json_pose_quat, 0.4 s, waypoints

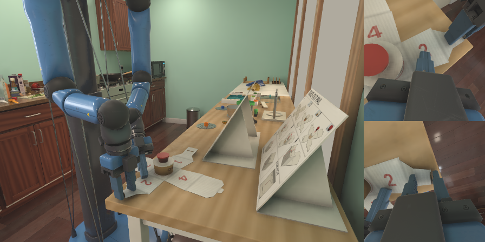R 432 -251 21, 0 5 -100, 0 -100 -5, 35. L 411 -152 20, 63 -42 -66, -55 -83 0, 0. Base. Camera 870 -608 376, -54 80 -27, 83 56 -2
{"right": {"position": [0.432, -0.251, 0.021], "rotation": [0.026, -1.000, 0.001, -0.001], "gripper": 0.035}, "left": {"position": [0.411, -0.152, 0.020], "rotation": [0.120, 0.872, -0.263, 0.395], "gripper": 0.000}, "base": [0.000, 0.000, 0.000]}

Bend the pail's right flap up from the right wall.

{"right": {"position": [0.433, -0.244, 0.035]}, "left": {"position": [0.410, -0.151, 0.017], "rotation": [0.118, 0.874, -0.263, 0.391], "gripper": 0.004}}
